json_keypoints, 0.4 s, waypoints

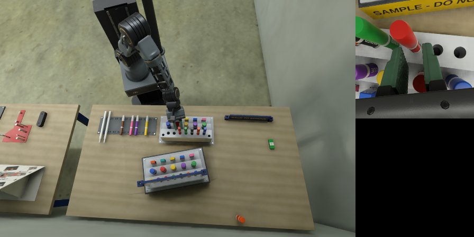R 497 155 994, 70 -3 -71, -4 -100 0, 21. Base. Camera 834 122 1934, -38 4 -92, 26 96 -6
{"arm": {"points": [412.8, 159.0, 1078.8, 498.2, 176.2, 993.7, 496.4, 134.7, 993.7]}, "base": [0.0, 0.0, 0.000]}

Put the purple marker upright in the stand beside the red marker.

{"arm": {"points": [388.6, 108.1, 1117.2, 460.7, 136.6, 1023.2, 459.3, 95.4, 1018.8]}, "base": [0.1, 0.0, 0.000]}
